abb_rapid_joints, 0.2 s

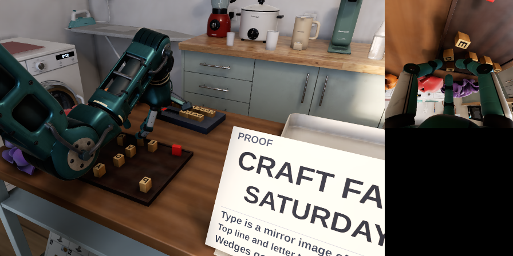R joints 3 22 100 15 -92 -162, 514 63 58, -15 39 -91, -97 11 21, 33, tips 0 -25 153, 22 13 152, -22 13 152. Torso joints 689. Base. Camera 1 -355 406, 79 39 -47, 45 -89 2
MoveAbsJ [2.8,22.1,100.5,14.6,-91.6,-161.6], vmax, fine, tool0;
g_MoveTo 33.3;
Set_thumb [0.0,-24.8,152.5];
Set_index [21.7,12.5,152.1];
Set_middle [-21.7,12.5,152.5];
Set_torso [689.4];
Set_base [0.0,0.0,0.0];

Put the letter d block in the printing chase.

MoveAbsJ [2.6,21.1,98.9,14.5,-88.9,-162.1], vmax, fine, tool0;
g_MoveTo 33.1;
Set_thumb [0.0,-24.3,151.9];
Set_index [21.9,12.3,152.1];
Set_middle [-21.1,12.4,152.4];
Set_base [0.2,0.0,0.0];
